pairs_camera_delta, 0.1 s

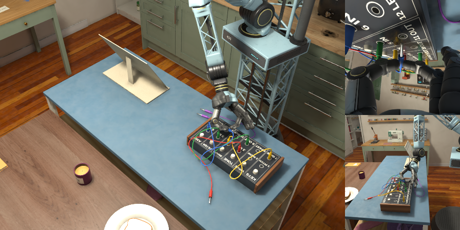R 263 66 1664, 19 98 -6, 97 -18 16, 5, tips 0 -18 158, 30 95 177, 0 10 161, -30 94 176. Base. Camera 1325, 0 -71 -70

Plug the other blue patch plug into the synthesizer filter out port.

position x=+0 y=+0 z=+0 rotation rx=+0.0 ry=+0.0 rz=+0.0 grip=-5 thumb thumb_x=+0 thumb_y=+9 thumb_z=-5 index index_x=+0 index_y=+0 index_z=+0 middle middle_x=+0 middle_y=-14 middle_z=-8 ring ring_x=+0 ring_y=+0 ring_z=+0 | base forward=+0 left=+0 turn_left=+0.0
